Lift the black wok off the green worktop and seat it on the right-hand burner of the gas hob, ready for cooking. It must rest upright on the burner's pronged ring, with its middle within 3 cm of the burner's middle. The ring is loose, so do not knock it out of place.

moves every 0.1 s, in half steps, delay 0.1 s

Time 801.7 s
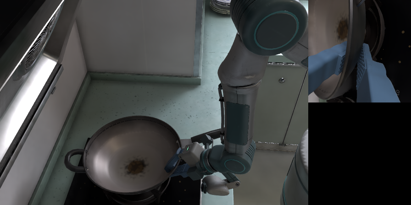C543 R502713398434568532561573470007e546573377

R502504500
R504496500506500508500
hold
hold
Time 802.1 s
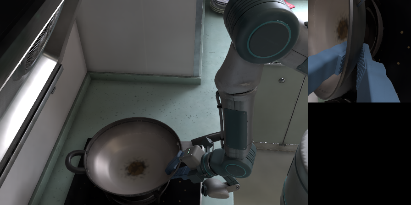C543 R502715398433567533560574471007e543577376

R502492500504500508500
R502496500506500508500
R502498500506500508500
R502500500
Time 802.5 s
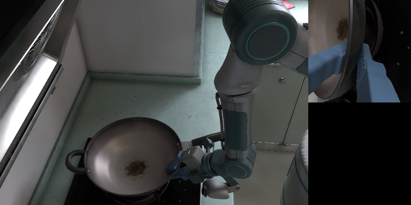C543 R502715398433566533560575471007e543578376

R502502500
R502504498
R502502498
R504492500504500504500
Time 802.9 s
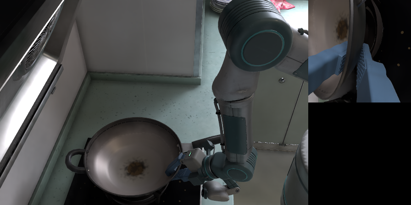C543 R502717398431564534558576471007e541581376

hold
hold
hold
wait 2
R502502500500500496520
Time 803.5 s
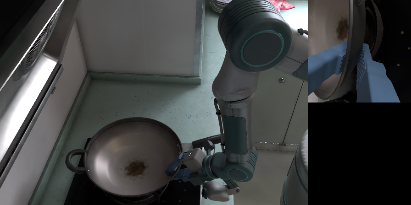C543 R502716398431564534558577471007e541581375

R502508500500500496536
hold
hold
hold
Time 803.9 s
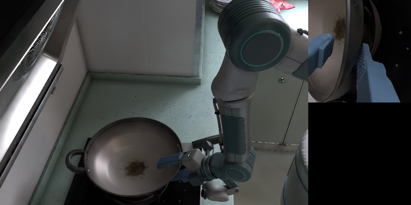C543 R501718398433566533559575471043e541581376

R506496498
R518486493498500496500
R533472485494500492500
R551456476492500488500
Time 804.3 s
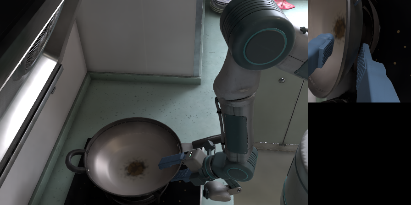C543 R504716397434567533561574471043e542580375

R561442470493500484500
R553424474491500480500
R539412483491500478500
R524406493491500478500
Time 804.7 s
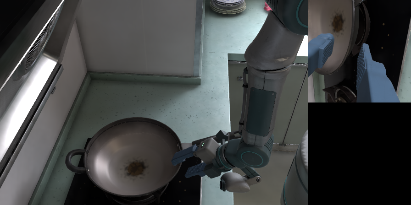C543 R515702391443577528569564466043e557562374

R512408494491500480500
R506424494491500486500
R504444494492500490500
R500468496
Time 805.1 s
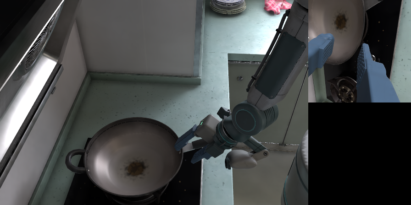C543 R518685390453585523577552463043e583544378

hold
hold
R504498500500500500500
R504496500
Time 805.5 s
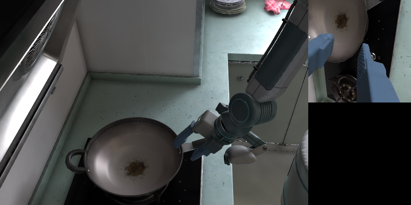C543 R517683390455586522578550462043e588542379

hold
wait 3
R504498500
hold
hold
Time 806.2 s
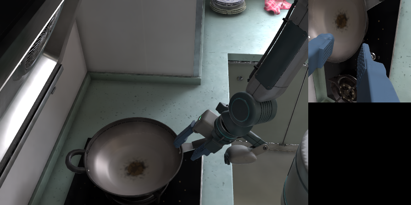C543 R517683390455587522578550462043e588542379

hold
hold
hold
hold
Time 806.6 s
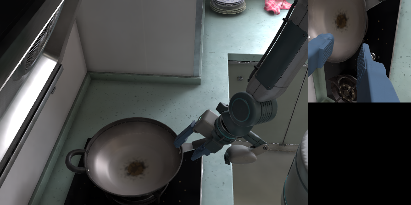C543 R518683390455587522578550462043e588542379

hold
hold
hold
hold
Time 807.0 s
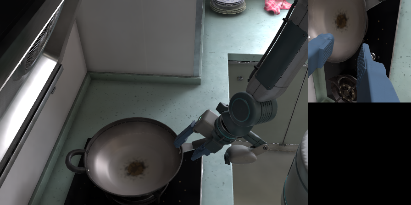C543 R518683390455587522578550462043e588542379

done
